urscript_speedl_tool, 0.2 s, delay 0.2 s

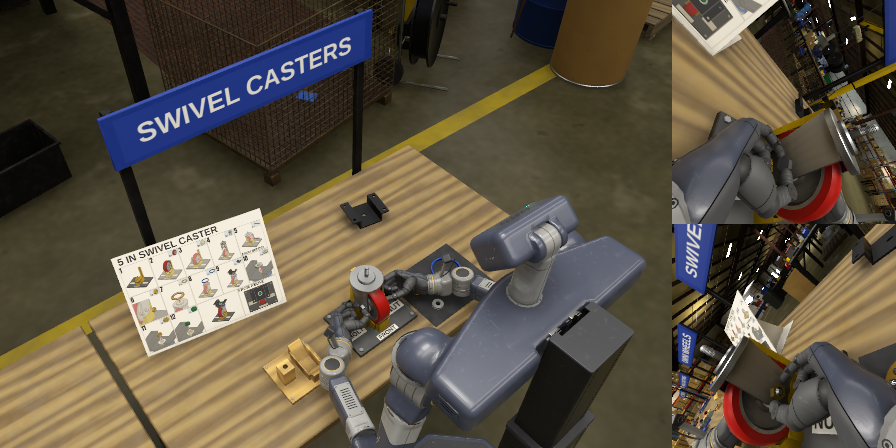R 123 1394 1072, -78 1 -63, -63 12 77, 17, tips 15 25 124, 15 69 125, 6 44 74, -10 40 65, -22 39 59. L 67 1396 1025, 78 0 63, 61 -27 -75, 6, tips 17 -31 106, 19 -61 108, 6 -45 63, -10 -43 56, -22 -42 51. Base. Camera 1472, -1 72 70, 100 1 0

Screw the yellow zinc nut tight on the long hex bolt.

speedl(in_tool([0.000, 0.000, 0.000, 0.00, 0.00, 0.00]), a=5) # right
rq_move(230) # right
set_thumb([0.000, 0.000, 0.000]) # right
set_index([0.000, -0.010, 0.000]) # right
set_middle([0.000, 0.000, 0.000]) # right
set_ring([0.000, 0.000, 0.000]) # right
set_little([0.000, 0.000, 0.000]) # right
speedl(in_tool([0.000, 0.000, 0.000, 0.00, 0.00, 0.00]), a=5) # left
rq_move(255) # left
set_thumb([0.000, 0.000, 0.000]) # left
set_index([0.000, 0.000, 0.000]) # left
set_middle([0.000, 0.000, 0.000]) # left
set_ring([0.000, 0.000, 0.000]) # left
set_little([0.000, 0.000, 0.000]) # left
set_base([0.000, 0.000, 0.00])
